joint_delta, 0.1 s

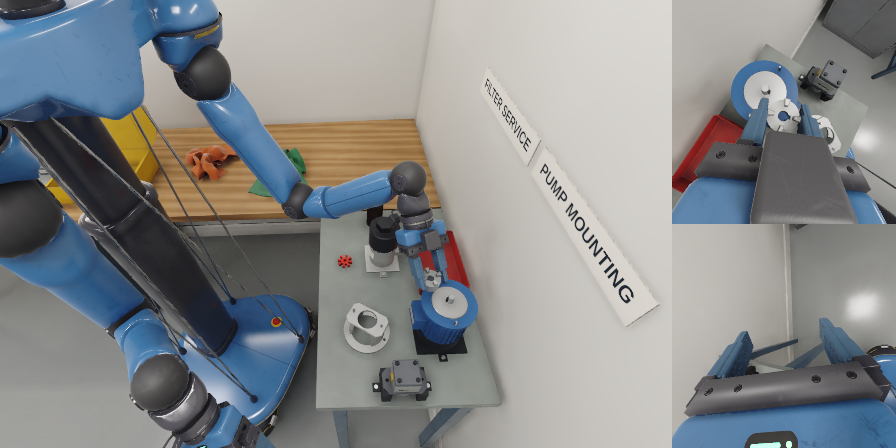R joints 20 -13 140 0 -87 -133, 431 -345 163, 60 -22 -77, -76 -44 -47, 94. L joints -2 25 102 27 -96 -34, 639 92 211, 44 -47 -77, -73 -68 1, 43. Torso joints 669. Base. Camera 606 -330 836, -27 60 -75, 93 36 -4

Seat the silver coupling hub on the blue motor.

L514588369560485388490 B500500500
